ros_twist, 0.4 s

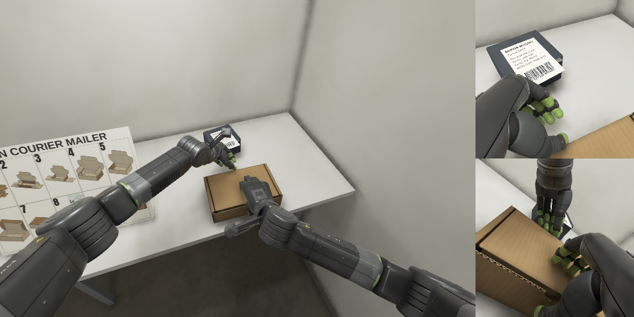R 466 -87 63, 39 6 -92, 91 13 40, 63, tips 15 9 125, 21 87 125, 4 89 125, -13 84 122, -27 86 110. L 619 -59 71, -6 -57 -82, -99 -6 12, 19, tips 14 -29 125, 21 -63 125, 4 -62 126, -13 -63 122, -27 -65 109. Base. Head -7 46. Camera 72 -10 661, 69 -8 -72, -12 -99 0

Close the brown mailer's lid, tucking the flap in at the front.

right_twist: {linear: {x: 0.022, y: 0.004, z: 0.008}, angular: {x: 0.00, y: 0.00, z: 0.00}}
right_gripper: {position: 0.042}
right_thumb: {thumb_x: 0.000, thumb_y: -0.007, thumb_z: 0.000}
right_index: {index_x: 0.000, index_y: -0.012, index_z: 0.000}
right_middle: {middle_x: 0.000, middle_y: -0.026, middle_z: -0.001}
right_ring: {ring_x: 0.000, ring_y: -0.012, ring_z: 0.000}
right_little: {little_x: 0.000, little_y: -0.009, little_z: 0.000}
left_twist: {linear: {x: -0.006, y: 0.000, z: -0.008}, angular: {x: 0.00, y: 0.00, z: 0.00}}
left_gripper: {position: 0.020}
left_thumb: {thumb_x: 0.004, thumb_y: -0.004, thumb_z: -0.002}
left_index: {index_x: 0.000, index_y: 0.000, index_z: 0.000}
left_middle: {middle_x: 0.000, middle_y: 0.000, middle_z: 0.000}
left_ring: {ring_x: 0.000, ring_y: 0.000, ring_z: 0.000}
left_little: {little_x: 0.000, little_y: 0.000, little_z: 0.000}
cmd_vel: {linear: {x: 0.000, y: 0.000}, angular: {z: 0.000}}
head: {pan: 0.00, tilt: 0.00}
